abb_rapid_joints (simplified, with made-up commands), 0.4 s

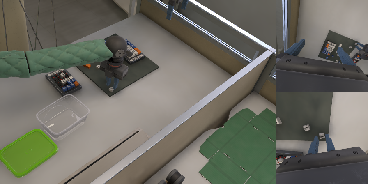R joints 62 34 -75 98 -113 92 -36, 771 -89 42, 0 0 -100, 99 13 0, 24. L joints 85 47 -79 98 87 -97 50, 820 259 286, 0 0 -100, 0 -100 0, 110. Torso joints 663. Camera 1389 -928 1088, -35 61 -72, 78 61 13
T_ROB_R: MoveAbsJ [62.4,33.5,-74.9,98.4,-113.3,92.0,-36.2], v10, fine, tool0;
T_ROB_R: g_MoveTo 24.2;
T_ROB_L: MoveAbsJ [85.4,47.2,-79.3,98.0,87.5,-97.4,50.3], v10, fine, tool0;
T_ROB_L: g_MoveTo 110.0;
Set_torso [662.9];

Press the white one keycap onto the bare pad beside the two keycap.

T_ROB_R: MoveAbsJ [62.3,33.6,-74.9,98.4,-113.3,91.9,-36.3], v10, fine, tool0;
